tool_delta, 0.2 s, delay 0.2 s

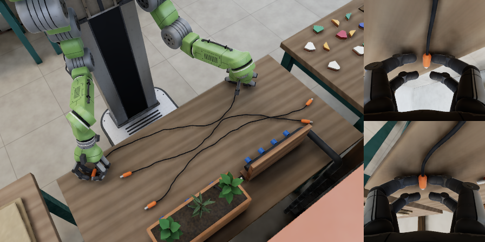R -378 992 361, -5 88 -47, 100 0 -10, 15, tips 18 -17 129, 18 14 129, -18 15 130, -18 -16 130. L 206 990 793, 15 89 44, -96 1 29, 24, tips 18 19 131, 18 -21 131, -18 -18 130, -18 18 130. Base. Camera 1703, -5 86 51, 100 5 0

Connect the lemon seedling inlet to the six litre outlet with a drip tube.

R502502500500500500485t500521488i500470479m500468478r500532478 L503504504498498501489t500494499i500507499m500508501r500492501 B500500500
